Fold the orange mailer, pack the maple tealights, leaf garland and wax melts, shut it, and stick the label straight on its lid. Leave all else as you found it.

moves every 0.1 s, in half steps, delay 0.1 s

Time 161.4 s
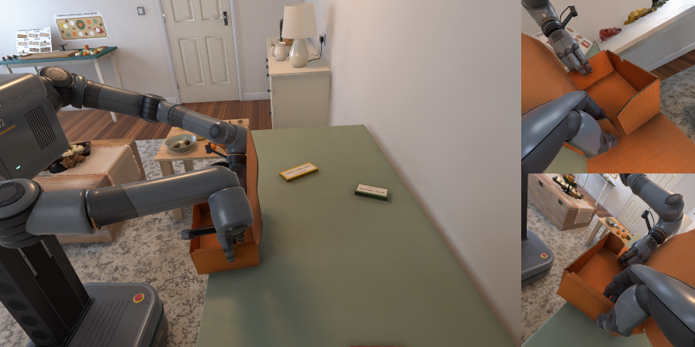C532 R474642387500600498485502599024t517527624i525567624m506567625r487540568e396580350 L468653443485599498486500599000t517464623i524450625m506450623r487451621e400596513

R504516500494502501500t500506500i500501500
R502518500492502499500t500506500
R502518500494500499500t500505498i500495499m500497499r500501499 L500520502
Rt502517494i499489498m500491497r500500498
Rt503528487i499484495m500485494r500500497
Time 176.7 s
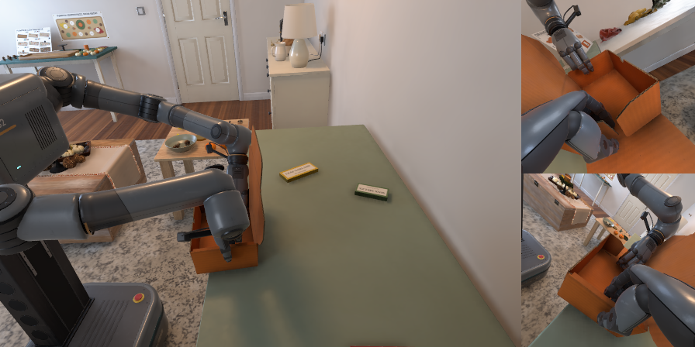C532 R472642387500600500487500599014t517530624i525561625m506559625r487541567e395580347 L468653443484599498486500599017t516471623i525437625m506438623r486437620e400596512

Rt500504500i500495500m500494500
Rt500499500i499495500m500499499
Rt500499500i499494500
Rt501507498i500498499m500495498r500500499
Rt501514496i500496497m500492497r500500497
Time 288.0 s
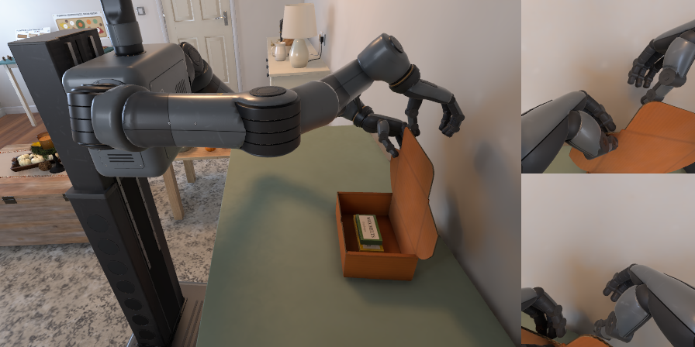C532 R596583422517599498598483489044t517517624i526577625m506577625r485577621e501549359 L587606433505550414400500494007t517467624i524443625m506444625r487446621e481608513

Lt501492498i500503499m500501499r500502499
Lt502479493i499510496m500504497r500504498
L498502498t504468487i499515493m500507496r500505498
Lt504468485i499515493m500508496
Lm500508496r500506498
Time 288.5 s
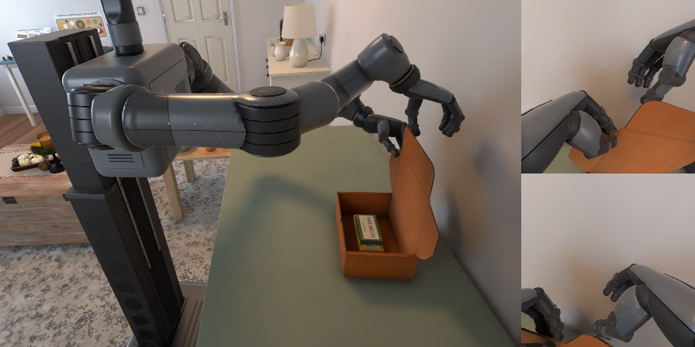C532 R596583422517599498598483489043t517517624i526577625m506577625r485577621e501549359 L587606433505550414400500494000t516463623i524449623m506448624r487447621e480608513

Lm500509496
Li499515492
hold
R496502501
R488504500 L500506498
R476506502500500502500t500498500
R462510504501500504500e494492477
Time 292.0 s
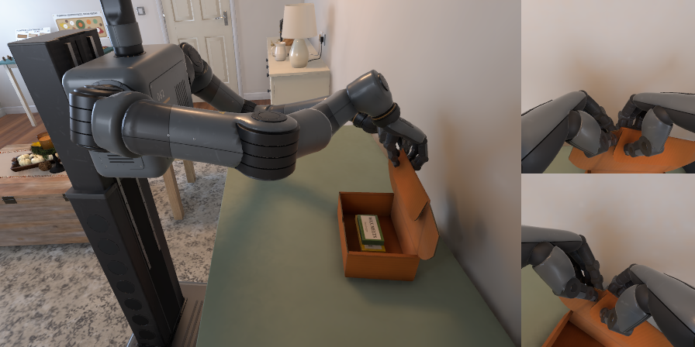C532 R584606423500600500599500489012t516536621i525564624m506564623r486564621e500558356 L587606433505550414400501494000t517462623i524449624m506448624r487447621e481608513

R496420501t501476501i501516500m500514501r499511500 Lt500499500i500499500m500500501r500501500
R504412485506502499500t500487501i501507500m500506501e498452484 Lt500501500m500499500r500499500
R502428459516504496500t500499501i500499500m500500501 Lt500501500i500498500m500498500r500498500
R496450424525506494500t500504501 Lt500501499i500498500m500498499r500498499
R489466390529508493500m500499500 Lt500501499i500497500m500497500r500497500
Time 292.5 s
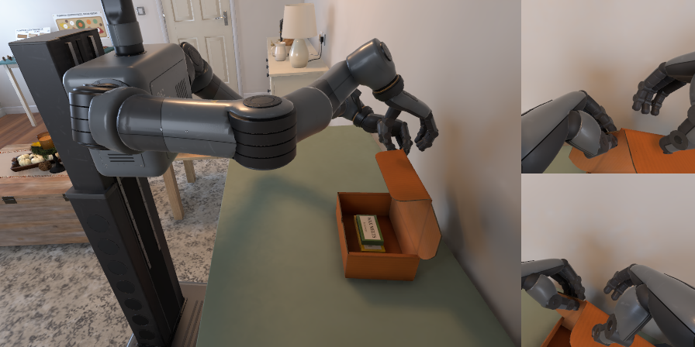C532 R582588420502600505599499487053t517511623i527580624m506580625r485579621e498550349 L587606433505550413400500494002t516465624i524447624m506446624r487446622e481607513

R481478375531508491500 L499496508t501508499i501491500m500491500r499490499
R475492380531508491500e414508392 L496484529t501513500i501485501m500487500r499487499
R470504385533508493500e406506403 L495486543500496500500t500516501i502482501m500484500r499484500
R462512386533510493500e397504413 L495502547496488501500t500510501m500487501
R458522385533510493500e389498424 L497524545494484499500r499493500
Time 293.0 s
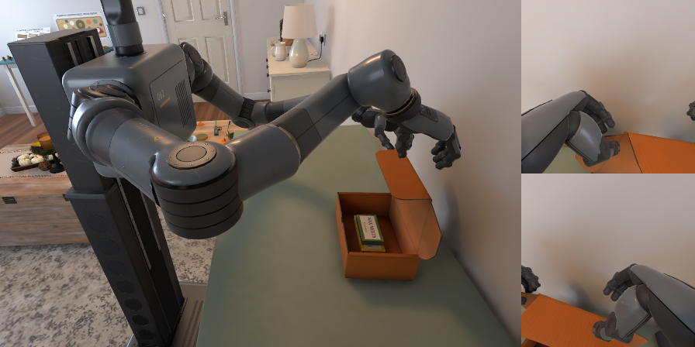C532 R577582389511593534598496479047t517514624i526578624m506578625r485579621e478554320 L586603438506550414400500493028t517477623i525432625m506433624r486432621e480607517

R460528387533508491500e389488438 L498542539493482497500t500501500m500497500
R472534395535508491500 L500542528494486499500
R486538409537510492500 L500524512
R502556419543512489500 L501508504
R513586425554514485500
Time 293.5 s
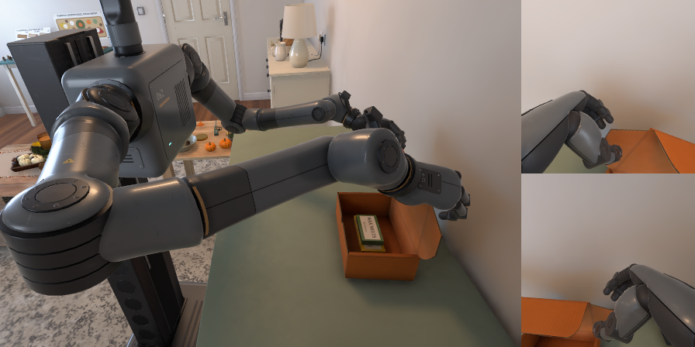C532 R569589361523576560595496469047t517514624i526578624m506579625r485579621e450553305 L586610447517545413402500480040t517481624i526426625m506425624r485425621e471612517

R519596455550514486500
R525582502537510490500
R520556527521506495500
R511526521
hold
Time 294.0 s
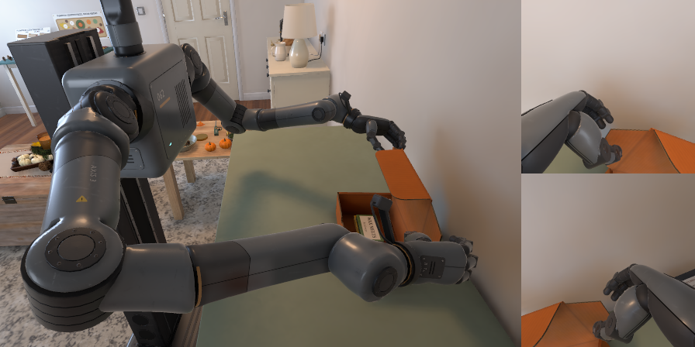C532 R574608354536546581591501459047t517514624i526578624m506579625r485579621e448570307 L586610447517546413402500480040t517481624i526426625m506425624r485425621e471612517

hold
hold
R500502500
hold
L502504502
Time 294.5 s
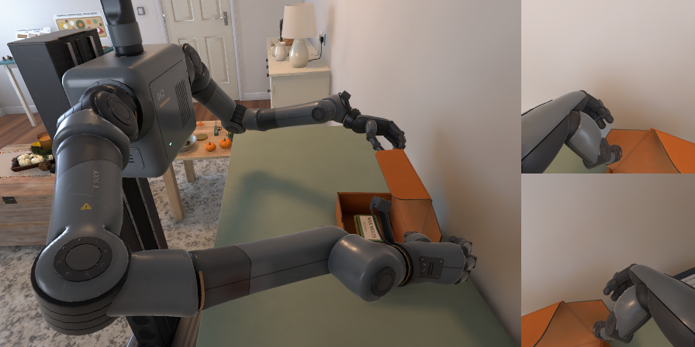C532 R575608355537546581591501459047t517514624i526578624m506579625r485579621e448572307 L586610447517546413402500480040t517481624i526426625m506425624r485425621e471612517

hold
hold
hold
R511512517t499502500i500498500m500497500r500497500 L500508488500498500500t500496500i500503500m500502500r500502500
R521522531500498500500t499507500i499493500m500492500r501492500 L502514475500496500500t500491500i499509500m500508500r501508500
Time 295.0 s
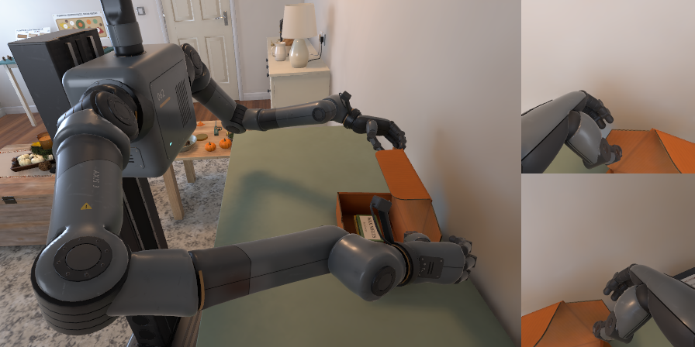C532 R575608355537546581591500459047t517514624i526578624m506578625r485579621e448572307 L587611447518546413402500480039t517481624i526426625m506425624r485425621e471612517

R524524535t500512500i499488500m500488500r501488500 L504516473m500509500r501509500
R519520529t500511500i499489500m500488500r501487500 L505514477t500496499i500502499m500501500
R507512517t500510500i500495500m500494500r501494500 L502508488t499500500i500502500m500501500r500501500
R501504506t500504500i500495500m500496500r500496500 L499502496t500497500i500504500m500505500r500504500
Rt500504500 Lt500498500i500504500m500505500
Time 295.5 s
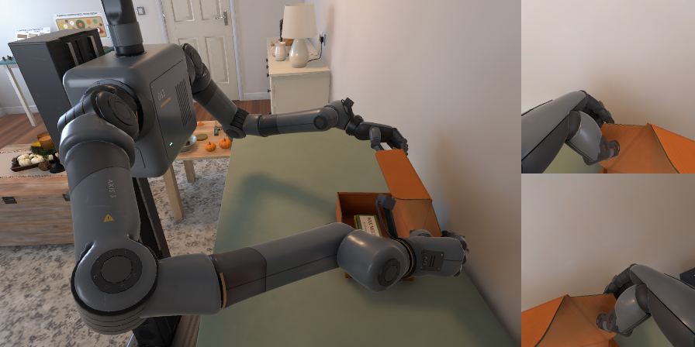C532 R579613363536546581591501459020t517529624i525565625m506565625r486565621e453580312 L587613441519546413402500479024t517473623i525434625m506433625r486434621e472614512

R500502500t500502499m500498499r501494500 L500502500t500496500i500505500m500505500r500505500
Rt501507498i500496499m500496499r501493500 Lt500496500i500505500m500505500r500505500
Rt500505500i500496500m500495500r500495499 Lm500505500r500505500
Rt500503500i500496500r501493499 Lt500496500i500505500m500505500r500505500
Rt500501501i500497501m500496501r500499499 Lt500496500i500505500m500505500r500505500
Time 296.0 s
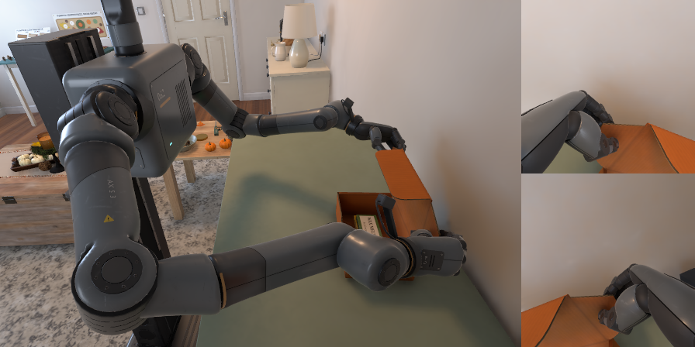C532 R579613363536546581591501459009t517534623i525560624m506560624r486558621e453581312 L587613441519546413402500479011t517468623i525441625m506440625r486441621e472614512

Rt500499500i500495500m500495500 Lt500496500i500505500m500505500r500505500
Rt500499500i500495500m500494500 Lt500496500i499506500m500505500r500499500
Ri499494500m500494500 Lt500499500i500501500m500500499r500501500
Rt500505499i500498499m500499499 Lt500496498i500502498m500500499r500502499
Rt501509498i500497498m500500498 Lt501492497i500503498m500501499
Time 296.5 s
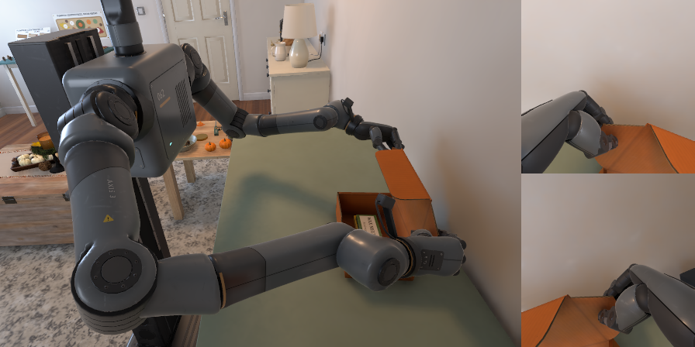C532 R579613363536546581591501459004t517533623i524553625m506553625r486558621e453581312 L587613441519546413402500479003t517465624i524447625m506445624r487443622e472614512

Rt501512497i500497498m500499498 Lt501490497i500504498m500502499
Rt501509497m500497498r500499500
Rt501508498i500496499 Lm500502499
Rm500496498 Li500504499m500503499
Rr500498499
Rm500495498
Ri500496498r500498499
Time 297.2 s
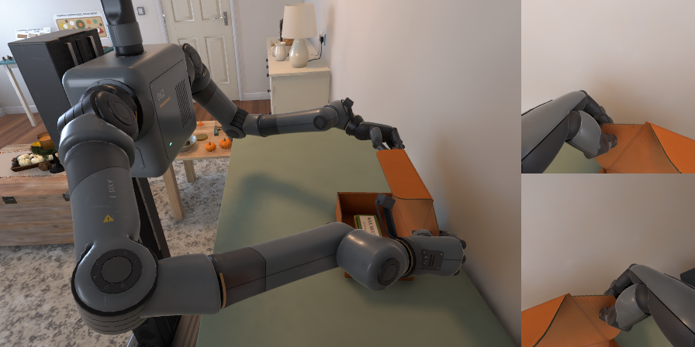C532 R579613363536546581591501459000t517537623i524552624m506554624r486558621e453581312 L587613441519546413402500479000t517463623i524448624m506446624r487443621e472614512

R498502502 L498502500500498500500
R489502508500514500500 L490502500500484500500
R479502509500530500500 L480502499500468500500
R473502508502540498500 L471502496500460500500
R474502512502544498500 L470502492498456500500e447536421
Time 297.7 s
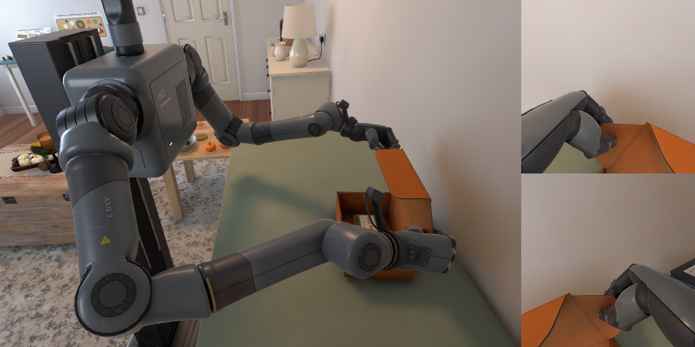C532 R576613364547546575585501447000t517537623i524552624m506554624r486558620e447593317 L585613442532546417407500464000t517463623i524448624m506446624r487443621e467619506

R474500518500548500500 L472502486498454500500e455524434
R475500524500548500500 L471504480498454500500e464518439
R475500532502546498500 L467504473498456500500e473512443
R478500540502544498500 L468504464498458500500e487504455
R481502547502542498500i500495498m500496499r500500501 L471504458498460500500i499506497m500504498r500503499e502498461
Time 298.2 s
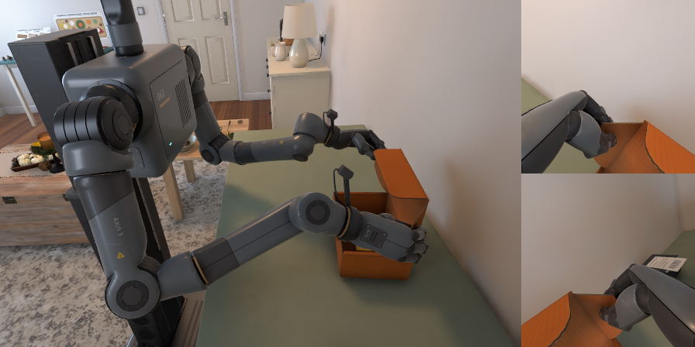C532 R570613367574546549555500416000t517538623i524553624m506554624r487557620e437619343 L577613439563546438430500429000t517462623i524447624m506446624r487444621e454626488

R483502557500538498500 L474506449500462500500e514496461
R480508552500530498500e507514560 L471514454500468498500e514496474
R474518539501522496500m500499500r500498499e497506523 L466522465497478496500i499507498m500502500e507498493
R468528527503514493500e482504503 L462532480495486495500e498502514
R465538520503508493500e468504501 L462542490495492495500e495502531
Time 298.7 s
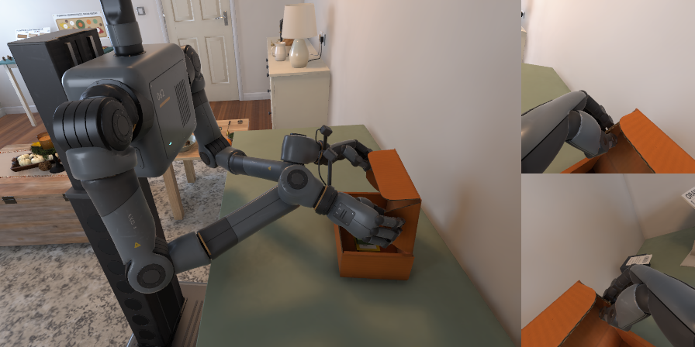C532 R563615376587544524527500404001t517538623i524557625m506554625r487556621e437625361 L569615431580543459454500411001t518463623i524444625m506446624r487446620e455625482

R465546511505504491500e453506509 L465548497495498493500e488504538
R471550509504500487500e449506510 L471552498494502489500e479504534
R483540507504498487500e464502504 L481542497495502491500e481504521
R495524507 L495526495t499494498
L503514493
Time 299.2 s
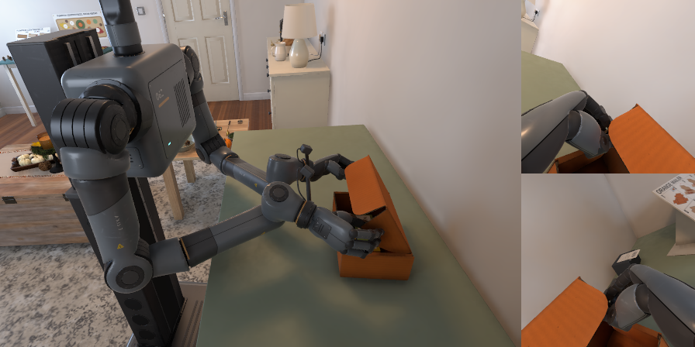C532 R555623377592533522523500403001t517538623i524556625m506555625r487555620e425626362 L561624432585534460458500409001t517462623i524444625m506446625r487446620e450626490

R505508507500496502500
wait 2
R505506505t500503499i500496499m500498499
Rt500499500i500501500m500501500
Rr500501500
Rt500498500i500501500m500502500r500502500
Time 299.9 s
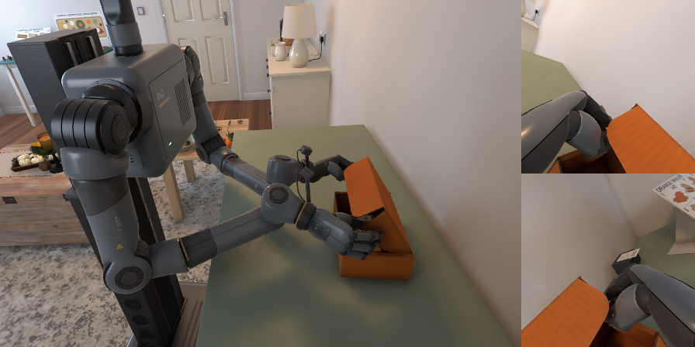C532 R555624377591534522524500403003t517537623i524558625m506556626r487555620e425626362 L561624432585534460458500409001t517462623i524444625m506446625r487446620e450626490

Rt500498500i500501500m500502500r500503500 Li499510496
Rt500496500i500503500m500503500r500504500
Rt500491500i501508499m500509500r499510501
Rt500485500i501515498m500513499r499510501
Rt500486500i502517498m500519499r499513501
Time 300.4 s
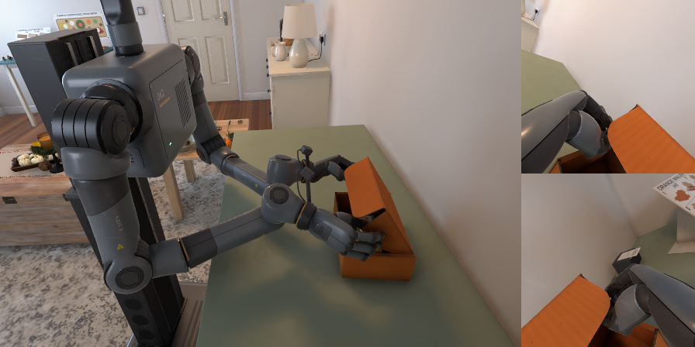C532 R556624378591534523525500403022t517528623i525568624m506565625r486565621e425626362 L562624432585534460458500409001t517463623i524445625m506446624r487446620e450626490

Ri501514498m500514498r499510500 Li499510496
Ri500503500m500510498r499506500
Ri500497502m500500499
R484506474502494498500m500497501
R457510434501486494500i500497501m500495502
